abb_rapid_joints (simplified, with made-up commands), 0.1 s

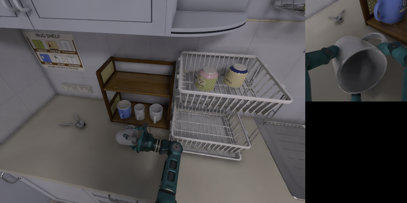R joints 17 14 81 100 -94 59, 551 104 91, 56 74 -37, 35 -62 -71, 78, tips 0 -40 151, 42 24 152, -46 26 152. Torso joints 672. Base. Head -1 41. Camera 115 -2 725, 75 -2 -66, -2 -100 0
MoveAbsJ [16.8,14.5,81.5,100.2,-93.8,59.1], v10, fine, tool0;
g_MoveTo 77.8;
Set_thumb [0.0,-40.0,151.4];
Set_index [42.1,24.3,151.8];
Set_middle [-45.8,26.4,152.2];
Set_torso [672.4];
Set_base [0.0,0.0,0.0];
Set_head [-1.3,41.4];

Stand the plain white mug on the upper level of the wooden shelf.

MoveAbsJ [15.6,14.9,84.9,91.6,-101.0,39.9], v400, fine, tool0;
g_MoveTo 62.8;
Set_thumb [0.0,-12.0,141.4];
Set_index [6.2,4.4,138.8];
Set_middle [-6.8,1.4,138.2];
